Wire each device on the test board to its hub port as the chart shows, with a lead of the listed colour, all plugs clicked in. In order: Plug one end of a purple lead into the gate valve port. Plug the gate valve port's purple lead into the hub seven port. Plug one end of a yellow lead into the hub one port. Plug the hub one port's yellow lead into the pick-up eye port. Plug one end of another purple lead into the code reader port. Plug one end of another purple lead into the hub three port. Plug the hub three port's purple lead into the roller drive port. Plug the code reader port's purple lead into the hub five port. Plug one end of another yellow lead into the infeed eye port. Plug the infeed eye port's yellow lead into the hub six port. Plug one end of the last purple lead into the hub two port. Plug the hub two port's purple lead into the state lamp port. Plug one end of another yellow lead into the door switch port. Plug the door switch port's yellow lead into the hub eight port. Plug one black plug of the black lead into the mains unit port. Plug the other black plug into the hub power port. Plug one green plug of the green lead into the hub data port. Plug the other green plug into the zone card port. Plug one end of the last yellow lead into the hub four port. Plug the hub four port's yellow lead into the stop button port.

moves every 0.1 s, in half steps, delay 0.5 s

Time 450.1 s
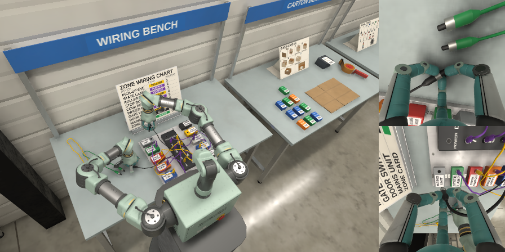C551 R463787476499600500503500400008t500493643i514511649m492508647e533737462 L439834432503600499403503524014t500515630i513493631m487493631e408751373

Rt502513492 L502450499t500493496i488505492m512505492
Rt502513493 L501452497
Rt502513493m517492490 L503466497t500493496
Rt502513492 Lm512506491
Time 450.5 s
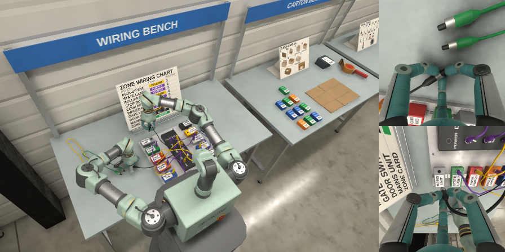C551 R463788476499600500503500400008t500493643i514511649m492508647e533737462 L439833432503600499403503524014t500515631i513493631m486493631e408750373

Rt502512492 L502490499i487505491
Rt502512492
Rt502512492
Rt502512492
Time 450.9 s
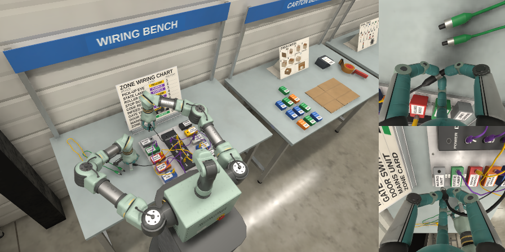C551 R463787476499600500503500400008t500494643i514511649m492508647e533737462 L439827432503600499403503524014t500515631i513493631m487493631e408747372

Rt502512493
Rt502512493m518492490
Rt502512493
R503502503t502512492 L502490499501496497500
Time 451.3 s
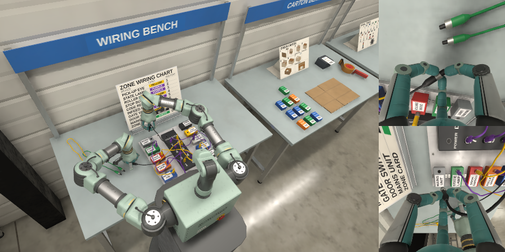C551 R463787476499600500503500400008t500494643i514512649m492509647e533737462 L439825432503600499403503524014t500514631i513493631m486493631e408745372

R505512507t502512492 L500478500504486494500
R508534514t502512492 L496448502508464484500
R510556520t502512493 L493418505512440471500
R510576520t502512493 L488392512513420458500m513505491
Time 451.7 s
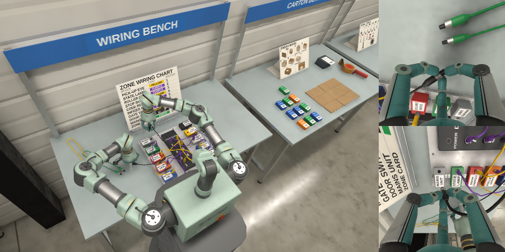C551 R463787476499600500503500400008t500494643i514512649m492509647e533737462 L439825432503600499403503524014t500514631i513493631m486493631e408745372

R508586514t502512493e496566500 L481380517511408448500e465496432
R506580508t502512493 L476384525507410445500
R505568502t502512492 L472400531505418448500
R504546500t502512492 L477428529502442462500
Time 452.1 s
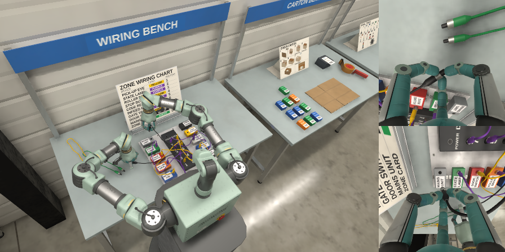C551 R464791478499600500503500400008t500494643i514512649m492509647e533739462 L439820433509600503401509511014t500514631i513493631m486493631e405745368

R504528498t502512493 L484456520501462476500
R504512498500500500500t502511493
Rt502511493 L499490503
Rt502512493 L503494501501498497500
